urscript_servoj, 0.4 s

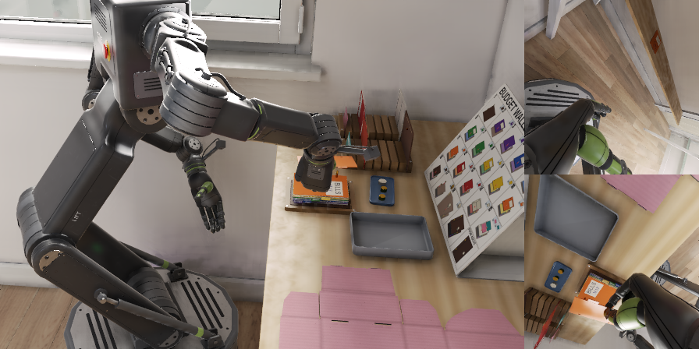R joints 73 107 -98 118 -59 46 -61, 324 -368 910, 56 78 -28, -25 -17 -95, 0, tips 15 41 124, 17 53 125, 7 45 63, -10 43 56, -22 42 51. L joints -19 8 -19 81 67 -59 32, 174 -23 607, -40 -91 -8, -52 16 84, 96, tips 15 12 123, 21 -106 124, 4 -106 125, -13 -107 122, -28 -104 102. Torso joints 411. Base. Camera -338 -1427 1616, 37 78 -51, 91 -41 3
servoj([1.2695, 1.8751, -1.7152, 2.0629, -1.0326, 0.8089, -1.0711]) # right
rq_move(255) # right
set_thumb([0.015, 0.041, 0.124]) # right
set_index([0.017, 0.053, 0.125]) # right
set_middle([0.007, 0.045, 0.063]) # right
set_ring([-0.010, 0.043, 0.056]) # right
set_little([-0.022, 0.042, 0.051]) # right
servoj([-0.3277, 0.1457, -0.3279, 1.4057, 1.1741, -1.0257, 0.5631]) # left
rq_move(0) # left
set_thumb([0.015, 0.012, 0.123]) # left
set_index([0.021, -0.106, 0.124]) # left
set_middle([0.004, -0.106, 0.125]) # left
set_ring([-0.013, -0.107, 0.122]) # left
set_little([-0.028, -0.104, 0.102]) # left
set_torso([0.411])
set_base([0.000, 0.000, 0.0000])

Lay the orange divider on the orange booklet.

servoj([1.2532, 1.8585, -1.9003, 1.9888, -0.9053, 0.6525, -1.2866]) # right
set_thumb([0.016, 0.050, 0.120]) # right
set_index([0.018, 0.043, 0.121]) # right
set_little([-0.021, 0.042, 0.051]) # right
